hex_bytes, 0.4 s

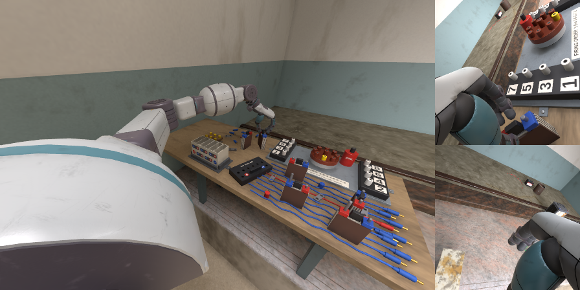R 678 138 -72, 0 100 0, 94 0 33, 119, tips 21 -14 152, 30 130 154, 6 130 155. L 279 382 812, 5 98 17, -100 5 0, 24, tips 22 -36 153, 33 -81 154, 9 -81 154. Base. Head 70 31. Camera 497, 0 52 86, 100 0 0

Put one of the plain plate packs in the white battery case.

800800800800800800000800800800800800800800800800800800800800800800E3B8027AF7FF80085E800800852800800800800800800
